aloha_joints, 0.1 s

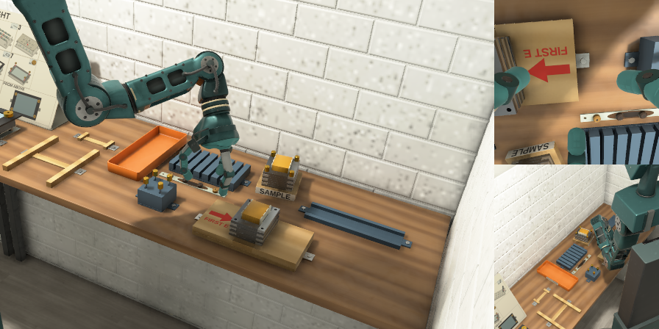R joints 9 9 97 -40 -101 -105, 411 -121 119, -4 3 -100, 9 100 2, 79, tips 0 -55 153, 43 25 152, -33 19 152. Torso joints 811. Base. Camera -199 -975 794, 55 66 -52, 80 -59 9
[0.162, 0.160, 1.686, -0.692, -1.768, -1.826, 0.53, 0.000, -0.055, 0.153, 0.043, 0.025, 0.152, -0.033, 0.019, 0.152, 0.811, 0.000, 0.000, 0.000]

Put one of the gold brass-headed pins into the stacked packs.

[0.000, 0.032, 1.849, -0.694, -1.760, -1.864, 0.40, 0.000, -0.045, 0.153, 0.033, 0.019, 0.152, -0.023, 0.013, 0.152, 0.811, 0.000, 0.000, 0.000]
